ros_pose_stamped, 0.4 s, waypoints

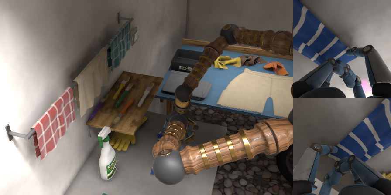R 588 -163 930, 6 1 -100, 98 19 6, 46, tips 0 -33 176, -27 0 110, 0 32 179, 15 0 140. L 546 61 932, 3 1 -100, -98 -19 -3, 46, tips 0 33 176, -27 0 110, 0 -33 179, 12 0 140. Base. Camera 279 1205 2206, 26 -76 -59, -95 -32 -1
right_pose: {position: {x: 0.5878, y: -0.1626, z: 0.9302}, orientation: {x: 0.636, y: 0.771, z: 0.025, w: 0.019}}
right_gripper: {position: 0.0458}
right_thumb: {thumb_x: 0.0000, thumb_y: -0.0330, thumb_z: 0.1760}
right_index: {index_x: -0.0266, index_y: 0.0000, index_z: 0.1103}
right_middle: {middle_x: 0.0000, middle_y: 0.0324, middle_z: 0.1788}
right_ring: {ring_x: 0.0146, ring_y: -0.0003, ring_z: 0.1398}
left_pose: {position: {x: 0.5458, y: 0.0612, z: 0.9316}, orientation: {x: -0.770, y: 0.638, z: -0.010, w: 0.012}}
left_gripper: {position: 0.0455}
left_thumb: {thumb_x: 0.0000, thumb_y: 0.0325, thumb_z: 0.1758}
left_index: {index_x: -0.0269, index_y: -0.0001, index_z: 0.1101}
left_middle: {middle_x: 0.0000, middle_y: -0.0326, middle_z: 0.1790}
left_ring: {ring_x: 0.0122, ring_y: 0.0002, ring_z: 0.1396}
base: {forward: 0.0000, left: 0.0000, turn_left: 0.000}

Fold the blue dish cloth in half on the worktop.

right_pose: {position: {x: 0.5878, y: -0.1631, z: 0.9279}, orientation: {x: 0.636, y: 0.771, z: 0.025, w: 0.019}}
right_thumb: {thumb_x: 0.0000, thumb_y: -0.0329, thumb_z: 0.1760}
right_index: {index_x: -0.0255, index_y: 0.0000, index_z: 0.1134}
right_middle: {middle_x: 0.0000, middle_y: 0.0321, middle_z: 0.1785}
right_ring: {ring_x: 0.0205, ring_y: -0.0003, ring_z: 0.1297}
left_pose: {position: {x: 0.5462, y: 0.0617, z: 0.9281}, orientation: {x: -0.770, y: 0.638, z: -0.010, w: 0.012}}
left_gripper: {position: 0.0454}
left_thumb: {thumb_x: 0.0000, thumb_y: 0.0323, thumb_z: 0.1757}
left_index: {index_x: -0.0262, index_y: -0.0002, index_z: 0.1143}
left_middle: {middle_x: 0.0000, middle_y: -0.0323, middle_z: 0.1789}
left_ring: {ring_x: 0.0178, ring_y: 0.0002, ring_z: 0.1289}
base: {forward: 0.0000, left: 0.0002, turn_left: 0.000}
